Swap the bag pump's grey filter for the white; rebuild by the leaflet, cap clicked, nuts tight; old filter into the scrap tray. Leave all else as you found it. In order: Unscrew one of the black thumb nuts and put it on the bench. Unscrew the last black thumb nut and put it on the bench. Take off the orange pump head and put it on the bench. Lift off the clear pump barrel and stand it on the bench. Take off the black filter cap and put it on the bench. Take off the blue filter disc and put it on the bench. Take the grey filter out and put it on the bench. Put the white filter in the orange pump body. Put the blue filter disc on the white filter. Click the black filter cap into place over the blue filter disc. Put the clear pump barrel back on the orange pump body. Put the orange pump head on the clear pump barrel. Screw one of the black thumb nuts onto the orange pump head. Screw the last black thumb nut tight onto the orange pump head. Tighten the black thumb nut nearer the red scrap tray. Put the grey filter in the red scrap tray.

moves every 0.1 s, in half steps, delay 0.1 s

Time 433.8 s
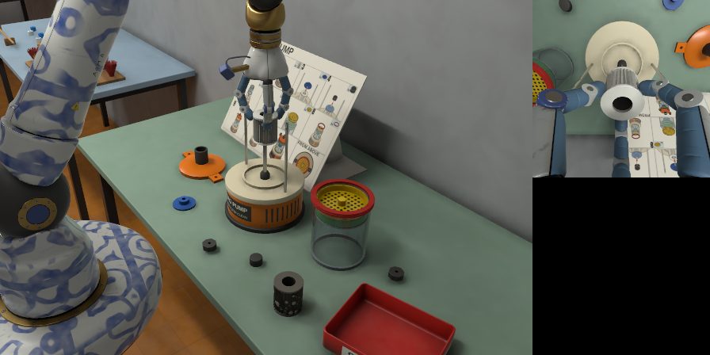C532 R502606481500600500490500599047t500470646i528516646m472516646e456522419

R497572499e509512518
R497574499
R498564501
R499546498
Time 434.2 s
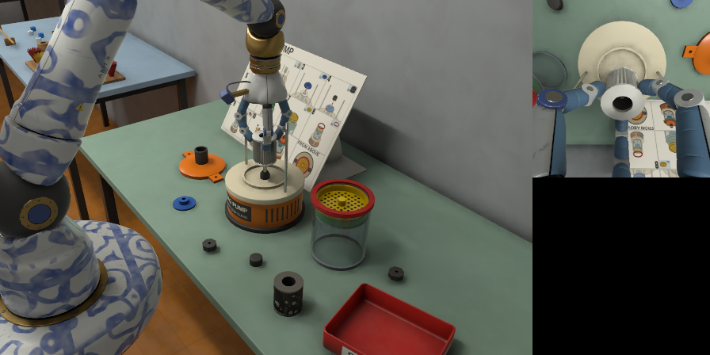C532 R502621481499600500490500599047t500470646i528516646m473516646e458525423

R500532500i486493495
R498522501
R500518500
R500510500
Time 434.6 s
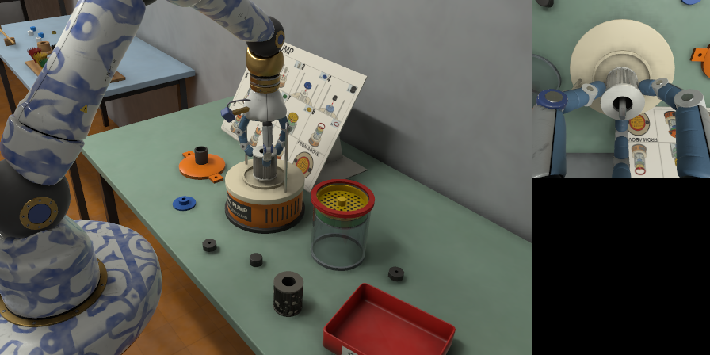C532 R502627481500600500490500599046t500470646i528516646m473516646e460526424

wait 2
Rt500507498i490494497m510495497
Rt500502499i497498499m503498499
R500498500t500499500i501500500m499500500
Rt500499500i501501500m499501500
R500488500t500498500i501501500m499501500
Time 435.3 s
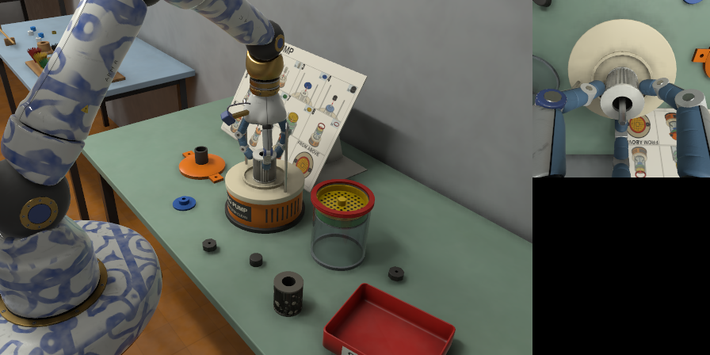C532 R502628481500600500490500599050t500469646i529517646m471517646e460526424

R499474498t500498500i502501500m498501500
R497446499t500494500i505503500m495503500
R494426496t500502500i498499500m502499500
R477424485t500504500i495497500m505497500
